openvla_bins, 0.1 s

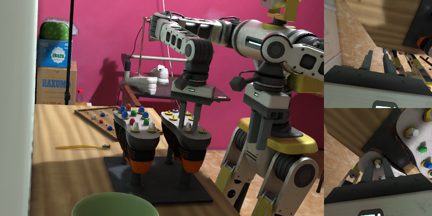R 72 48 1135, -12 95 29, -95 -19 24, 27. L 211 74 908, -12 95 29, -26 -31 92, 30. Base. Camera 1350, 12 -95 -28

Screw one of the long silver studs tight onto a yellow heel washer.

128 128 128 128 128 128 0 128 128 128 128 128 128 71 128 128 128
